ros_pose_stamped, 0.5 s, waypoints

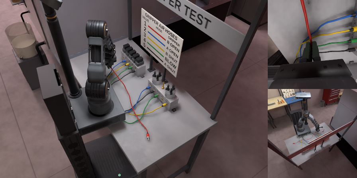R 230 341 118, -2 18 -98, 100 10 0, 5. Base. Camera -84 -848 1227, 26 61 -75, 92 -40 0
pose: {position: {x: 0.2299, y: 0.3408, z: 0.1181}, orientation: {x: -0.670, y: -0.737, z: -0.063, w: 0.068}}
gripper: {position: 0.0054}
base: {forward: 0.0000, left: 0.0000, turn_left: 0.000}

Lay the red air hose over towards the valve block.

pose: {position: {x: 0.2288, y: 0.3434, z: 0.0461}, orientation: {x: -0.671, y: -0.736, z: -0.064, w: 0.067}}
gripper: {position: 0.0004}
base: {forward: -0.0001, left: 0.0000, turn_left: 0.001}
